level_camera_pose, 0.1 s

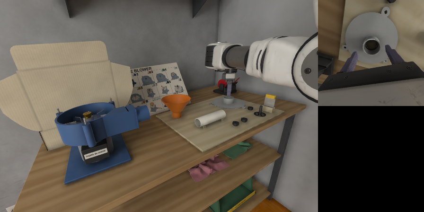R 408 282 861, 0 100 -1, -45 -1 -89, 80. Base. Camera 362, -3 36 93, 100 9 0
R602571465500600499455499411080 B500500500

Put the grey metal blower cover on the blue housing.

hold
